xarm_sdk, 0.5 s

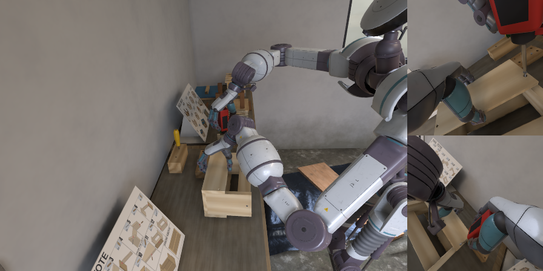R 618 -141 1132, -1 1 -100, 92 40 0, 35, tips 20 29 153, 29 84 154, 6 85 154. L 648 -10 987, -2 1 -100, -100 5 2, 88, tips 22 -5 153, 29 -113 155, 6 -114 154. Base. Camera 536 945 1704, 14 -86 -49, -99 -11 -9
right.set_servo_cartesian([618.4, -141.2, 1132.4, -179.9, -0.7, 113.3])
right.set_gripper_position(253)
right.move_thumb(20.3, 28.6, 152.6)
right.move_index(29.2, 83.5, 154.3)
right.move_middle(5.9, 85.4, 154.1)
left.set_servo_cartesian([648.3, -9.7, 987.2, 178.9, 0.2, -92.9])
left.set_gripper_position(631)
left.move_thumb(21.7, -4.8, 153.5)
left.move_index(29.2, -113.2, 154.8)
left.move_middle(6.0, -113.8, 154.4)
base.move(0.0, 0.0, 0.0)

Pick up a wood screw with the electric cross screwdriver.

right.set_servo_cartesian([618.6, -143.4, 1118.6, -179.5, -0.4, 112.9])
right.set_gripper_position(148)
right.move_thumb(25.7, 69.3, 138.8)
right.move_index(29.5, 55.7, 144.4)
right.move_middle(6.3, 70.6, 149.0)
left.set_servo_cartesian([647.9, -9.6, 982.2, 178.1, 0.4, -92.8])
left.set_gripper_position(527)
left.move_thumb(23.8, -48.8, 148.5)
left.move_index(28.5, -84.1, 153.8)
left.move_middle(6.3, -98.9, 153.8)
